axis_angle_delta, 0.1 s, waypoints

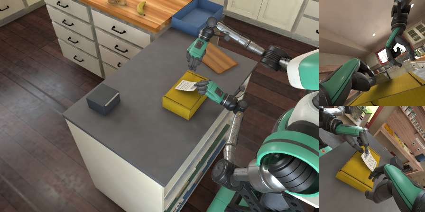R 585 -222 983, 6 -2 -100, 3 100 -2, 33, tips 15 23 125, 24 71 126, 6 70 125, -10 40 66, -21 39 60. L 510 -104 975, 90 3 -44, -43 -17 -89, 0, tips 16 -43 123, 18 -53 125, 6 -45 63, -10 -43 56, -22 -42 51. Base. Camera 125 715 1871, 39 -52 -76, -81 -59 0

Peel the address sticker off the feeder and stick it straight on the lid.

right position: 0.0 0.0 0.0; gripper: 3.4; thumb: 0.0 0.0 0.0; index: 0.0 0.0 0.0; middle: 0.0 0.0 0.0; ring: -0.1 0.0 0.0; little: 0.1 0.0 -0.1
left position: -0.3 0.0 -1.4; rotation: 0.06 0.95 0.29 0.1; gripper: 0.1; thumb: 0.4 -1.4 -0.6; index: 0.2 1.8 -0.8; middle: 0.0 0.0 0.0; ring: 0.0 0.0 0.0; little: 0.1 0.0 0.0
base: -0.1 0.0 0.0
